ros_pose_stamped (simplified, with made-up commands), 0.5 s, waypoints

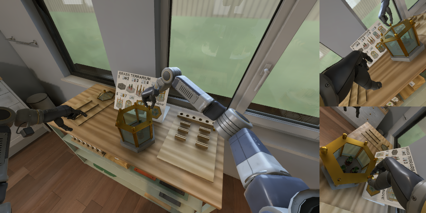R 633 5 209, 0 0 -100, 50 86 0, 4, tips 15 34 124, 16 60 125, 7 45 63, -10 43 56, -22 42 51. L 552 367 202, 24 -24 -94, -67 66 -34, 51, tips 15 -2 124, 15 -92 125, 6 -44 74, -10 -40 66, -21 -39 60. Base. Camera 119 -6 650, 75 -7 -66, -9 -100 0
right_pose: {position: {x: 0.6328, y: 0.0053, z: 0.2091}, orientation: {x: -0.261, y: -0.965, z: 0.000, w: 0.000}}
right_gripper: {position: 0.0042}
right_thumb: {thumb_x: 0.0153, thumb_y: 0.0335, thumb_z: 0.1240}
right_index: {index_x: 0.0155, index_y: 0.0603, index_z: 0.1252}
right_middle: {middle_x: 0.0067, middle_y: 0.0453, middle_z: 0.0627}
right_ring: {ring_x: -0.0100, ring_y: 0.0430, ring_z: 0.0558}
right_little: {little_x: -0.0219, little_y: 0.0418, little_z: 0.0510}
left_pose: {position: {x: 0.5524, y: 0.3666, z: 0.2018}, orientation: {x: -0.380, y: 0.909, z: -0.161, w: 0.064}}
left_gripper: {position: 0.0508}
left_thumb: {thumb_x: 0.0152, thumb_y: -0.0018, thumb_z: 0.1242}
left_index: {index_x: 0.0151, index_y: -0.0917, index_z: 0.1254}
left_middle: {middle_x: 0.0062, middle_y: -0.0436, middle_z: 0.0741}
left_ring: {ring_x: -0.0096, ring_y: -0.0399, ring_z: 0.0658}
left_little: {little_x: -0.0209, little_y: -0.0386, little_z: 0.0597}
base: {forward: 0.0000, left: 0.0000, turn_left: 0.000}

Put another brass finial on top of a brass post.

right_pose: {position: {x: 0.6328, y: 0.0053, z: 0.2011}, orientation: {x: -0.256, y: -0.967, z: -0.002, w: 0.001}}
right_gripper: {position: 0.0000}
right_thumb: {thumb_x: 0.0163, thumb_y: 0.0414, thumb_z: 0.1219}
right_index: {index_x: 0.0168, index_y: 0.0512, index_z: 0.1218}
right_middle: {middle_x: 0.0066, middle_y: 0.0453, middle_z: 0.0627}
right_ring: {ring_x: -0.0104, ring_y: 0.0426, ring_z: 0.0558}
right_little: {little_x: -0.0214, little_y: 0.0417, little_z: 0.0512}
left_pose: {position: {x: 0.5525, y: 0.3665, z: 0.2022}, orientation: {x: -0.380, y: 0.909, z: -0.161, w: 0.064}}
left_gripper: {position: 0.0509}
left_thumb: {thumb_x: 0.0154, thumb_y: -0.0017, thumb_z: 0.1242}
left_index: {index_x: 0.0151, index_y: -0.0918, index_z: 0.1253}
left_middle: {middle_x: 0.0062, middle_y: -0.0436, middle_z: 0.0740}
left_ring: {ring_x: -0.0097, ring_y: -0.0400, ring_z: 0.0647}
left_little: {little_x: -0.0206, little_y: -0.0385, little_z: 0.0597}
base: {forward: 0.0000, left: -0.0002, turn_left: 0.000}
